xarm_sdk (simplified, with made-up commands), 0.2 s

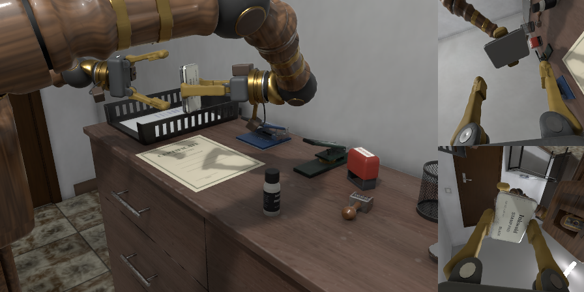R 521 -144 226, -28 96 -7, -96 -27 11, 63. L 520 -50 230, 35 -93 -6, -1 6 -100, 100. Camera -115 -683 442, 73 56 -38, 59 -80 -3
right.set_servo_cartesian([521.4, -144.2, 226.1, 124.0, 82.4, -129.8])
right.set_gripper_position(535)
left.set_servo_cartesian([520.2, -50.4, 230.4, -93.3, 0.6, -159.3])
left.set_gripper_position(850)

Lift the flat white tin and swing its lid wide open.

right.set_servo_cartesian([524.3, -118.3, 228.5, 108.7, 89.6, -139.0])
right.set_gripper_position(426)
left.set_servo_cartesian([526.6, -64.2, 226.8, -89.6, -0.2, -158.4])
